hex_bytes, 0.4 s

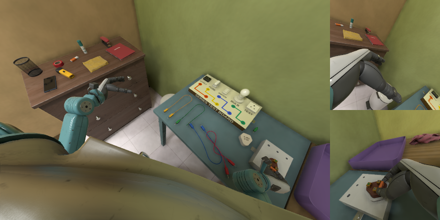R 479 554 39, 59 57 57, 68 2 -73, 11, tips 16 28 124, 15 63 125, 6 45 63. L -198 398 405, 81 39 44, 51 -9 -86, 96, tips 15 12 123, 21 -106 124, 4 -106 125. Base. Camera 617, 0 84 54, 100 0 0

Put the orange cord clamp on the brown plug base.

8047F78247D96C27D9FFF800800800800800800800800800800800800800800800000800800800800800800800800800800800800
